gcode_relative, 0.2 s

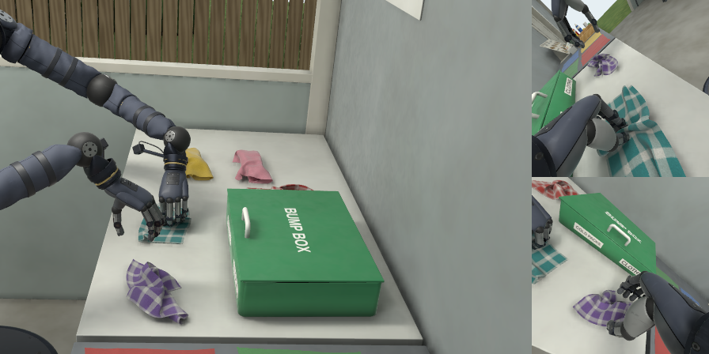R 541 -251 129, 0 0 -100, 100 8 0, 53, tips 15 13 124, 21 81 125, 4 81 125, -13 81 121, -27 83 109. L 573 18 17, 0 1 -100, -5 100 1, 1, tips 14 -33 125, 21 -49 125, 5 -51 125, -13 -48 122, -27 -49 109. Base. Camera 773 -1542 832, 3 92 -39, 100 0 8

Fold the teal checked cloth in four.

T1 G91 G1 X0.0 Y0.0 Z0.0 A0.0 B0.0 C0.0 S52.9
T2 G91 G1 X0.5 Y0.3 Z4.1 A0.0 B0.0 C0.0 S0.0
T2 M100 (thumb) 0.9 -11.8 -6.1
T2 M100 (index) -0.3 6.5 -3.2
T2 M100 (middle) -0.1 4.5 -1.8
